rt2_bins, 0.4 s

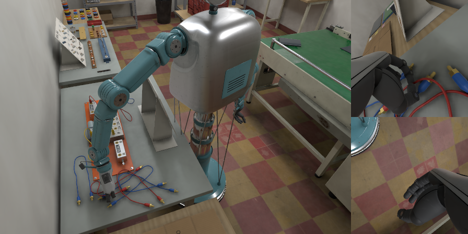R -22 -415 603, -68 -22 -70, 73 -11 -67, 25, tips 15 27 124, 21 67 125, 4 67 126. L -87 669 807, 0 0 -100, 99 -17 0, 0, tips 19 -38 107, 23 -51 108, 7 -45 63. Base. Camera -698 800 1795, 57 -48 -67, -63 -78 2

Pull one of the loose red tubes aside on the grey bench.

0 128 128 128 128 128 128 188 128 128 128 128 128 128 128 128 128 128 129 128 128 128 128 255 128 128 128 128 128 128 128 128 128 128 128 128
